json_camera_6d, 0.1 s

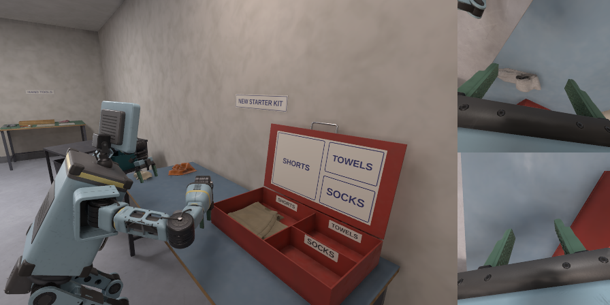R -116 347 1145, 3 97 24, 36 -24 90, 66. L -498 158 1431, 28 95 12, 44 -23 87, 110. Base. Camera 1561, 1 -97 -26
{"right": {"position": [-0.116, 0.347, 1.145], "rotation": [-0.931, -0.059, 0.360, 0.363, -0.235, 0.901], "gripper": 0.066}, "left": {"position": [-0.498, 0.158, 1.431], "rotation": [-0.856, 0.190, 0.480, 0.436, -0.233, 0.869], "gripper": 0.110}, "base": [0.000, 0.000, 0.000]}

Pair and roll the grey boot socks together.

{"right": {"position": [-0.116, 0.348, 1.145], "rotation": [-0.931, -0.059, 0.360, 0.363, -0.235, 0.901], "gripper": 0.066}, "left": {"position": [-0.491, 0.162, 1.427], "rotation": [-0.862, 0.177, 0.475, 0.432, -0.234, 0.871], "gripper": 0.110}, "base": [0.000, 0.000, 0.000]}
